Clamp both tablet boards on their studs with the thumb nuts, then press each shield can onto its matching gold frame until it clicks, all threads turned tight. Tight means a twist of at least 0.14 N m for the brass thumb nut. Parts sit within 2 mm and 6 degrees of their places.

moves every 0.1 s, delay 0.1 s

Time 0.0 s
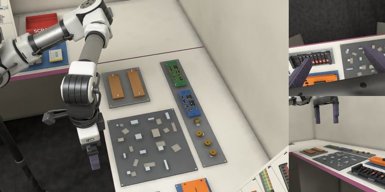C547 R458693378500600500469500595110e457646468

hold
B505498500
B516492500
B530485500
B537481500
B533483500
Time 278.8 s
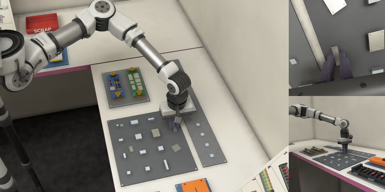C547 R523755445500600500402500479011e457667501

R497484502
R493474506
R484474515
R472484525
R464495532
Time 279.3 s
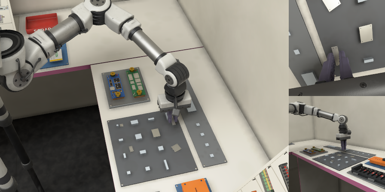C547 R518745450500600500402500479011e449660507

R461499535
R461500535
R461500534500499501500
R461500534
R461500535
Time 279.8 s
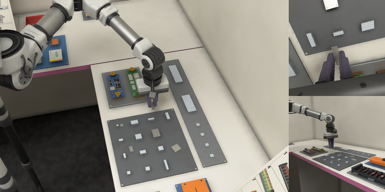C547 R498744468500600500402500478011e426655520

R461500535500499500500
R461500535
R461500534
R461500534
R461500535
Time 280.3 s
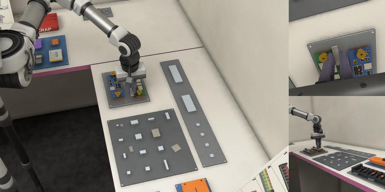C547 R477744486501600500403500477011e400651525

R461500535
R466503531500499501500
R473508524
R483511515
R492511507500500500500
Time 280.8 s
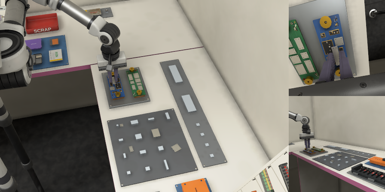C547 R460746501500600500403500476011e380650525

R498508502
R500504500
hold
hold
R500502500
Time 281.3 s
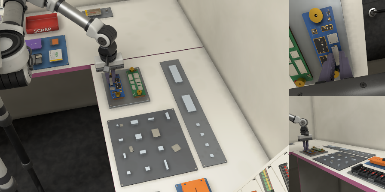C547 R459749502500600500403500477011e380652525

R500503500
R500503500
R500502500
R500502500
R500502500
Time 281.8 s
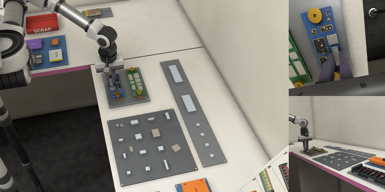C547 R459750502500600500403500477011e381652525

hold
hold
R500501500500500500510
R500501500500500500504
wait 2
R501499500
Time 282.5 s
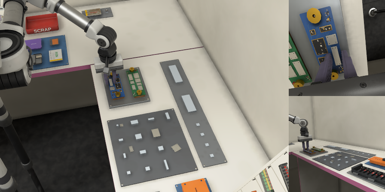C547 R459750502500600500403500477021e381652525

R500497500
R500495500
hold
hold
hold
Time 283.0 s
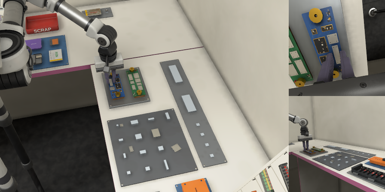C547 R459749502500600500403500477015e380652525

R500500500500500500485
hold
hold
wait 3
R500501500
R500502500
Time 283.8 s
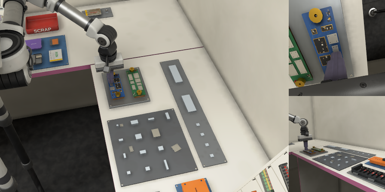C547 R459749502500600500403500477000e380652525

R500505500
R499507500
R499509500
R499512500
R499513500
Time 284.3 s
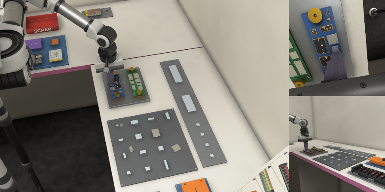C547 R459750502500600500403501477000e381652525

hold
R499508500
R499500500
R499491500
R500481500
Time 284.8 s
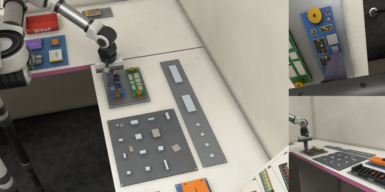C547 R459750502500600500403500477000e380651525

R500480499
R500490499
hold
hold
hold
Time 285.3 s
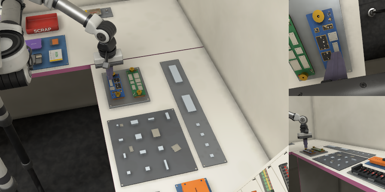C547 R459744502500600500403500477000e379648524

R508500490500493500540
R516500478500485500540
R525501466500477500540
R529501459500471500540
R532500455500468500540e552505500
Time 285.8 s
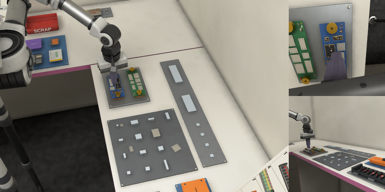C547 R465744494500600500409500458000e388648525

R532500454500468500537
R533500454500468500500
R532500454500468500500
R533500455500468500500
R533501455500468499500
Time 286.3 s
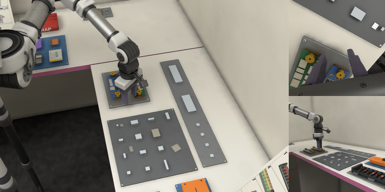C547 R483744468499600500451500413045e422651520

R532501454500468499500
R532500454500468499500
R532500455500468500500
R530503458500470500500
R522509469500478500500
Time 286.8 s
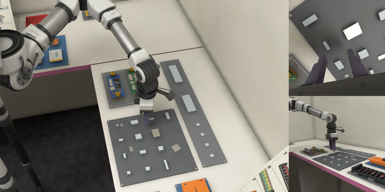C547 R500744444499600500507500400045e447653507

R513514482500487499500
R506511493500494499500
hold
hold
hold
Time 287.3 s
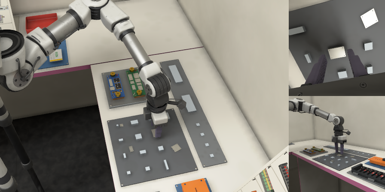C547 R505749437500600500524500403045e453656503

R500504500
R500509500
R500510500
R500507500
R500504500
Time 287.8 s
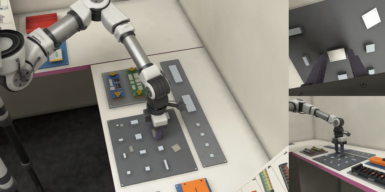C547 R505752437500600500524500403045e453657503

R500502500
R500501500
hold
hold
R500500500500500500460
R500500500500500500460
R500500500500500500460
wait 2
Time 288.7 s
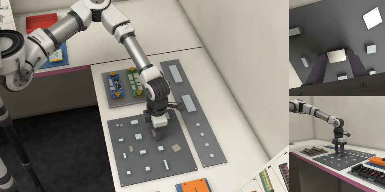C547 R505753437500600500524500403045e454658502

R500500500500500500464
R500499500
R500495500
R499490502
R493482510
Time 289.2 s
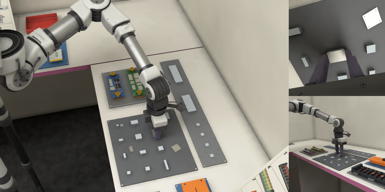C547 R505752437500600500524500403035e454658503

R486477521
R479483534
R473494543
R470500546
R470501547
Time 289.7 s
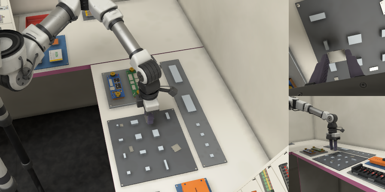C547 R497744450500600500524500403035e440651511

R470500547
R470500547
R470500547e446506519
R470500547e444515518
R470501547e444510513
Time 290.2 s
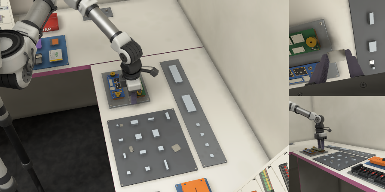C547 R480744477500600500523500403035e407651524

R471501546
R476504538
R482508529
R490511516
R497511506500500500500
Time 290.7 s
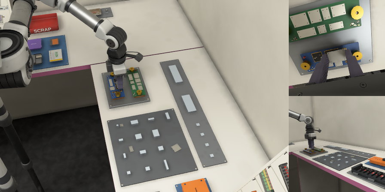C547 R468746496500600500523500403035e390651526

R500507501
hold
hold
hold
R500501499
R501503499
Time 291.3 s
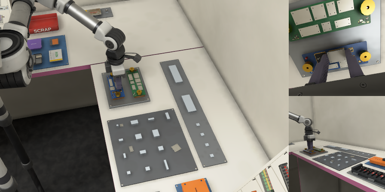C547 R467749497500600500523500403035e389653526

R501504499
R500503500
R500502500
hold
hold
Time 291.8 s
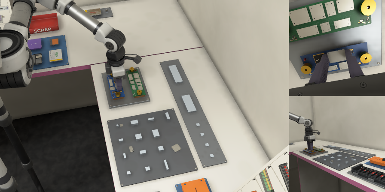C547 R467750497500600500523500403035e390654526

R500500500500500500510
R500500500500500500504
hold
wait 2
R500498500
R500495500
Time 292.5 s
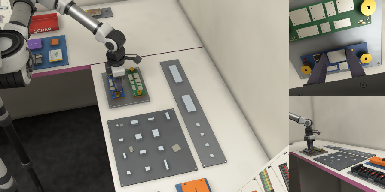C547 R467750497500600500523500403039e390654526

hold
hold
R500500500
hold
R500500500500500500461
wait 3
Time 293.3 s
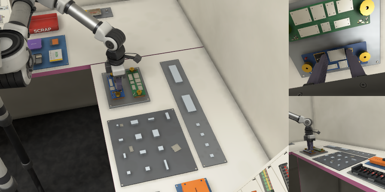C547 R467749497500600500523500403035e390653526

hold
hold
hold
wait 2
R500501500
R500503501
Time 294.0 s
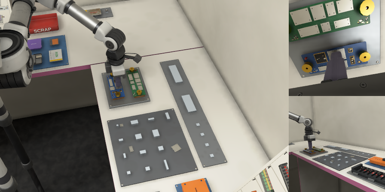C547 R467749497500600500523500403000e390653526

R500506501
R500508500
R500510500
R500512501
R499513501
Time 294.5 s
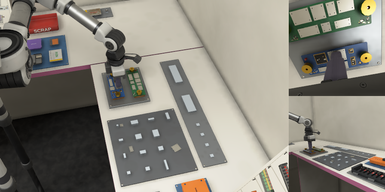C547 R467750497500600501523500403000e390654526

R500511501
R500504500
R500496500
R500486500
R500479499
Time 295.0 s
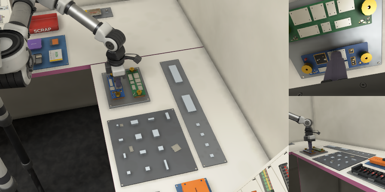C547 R467749497500600500523500403000e389652526

R499484499
R500494500
hold
hold
R508500489500505500535
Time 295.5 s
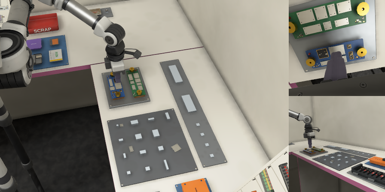C547 R467744497500600500523500403000e388650525

R518500476500511500500
R527501464500517500500
R532501457500520500500
R535500454500522500500
R535500453500523500500
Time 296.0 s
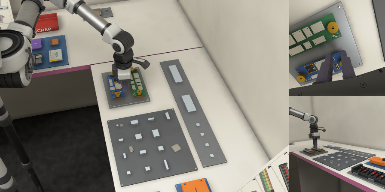C547 R477744484500600500502500400025e404652525

R534500453500523500500
R534500453499522500500
R535500454499522500500
R535501454500522499500
R535501453500522499500
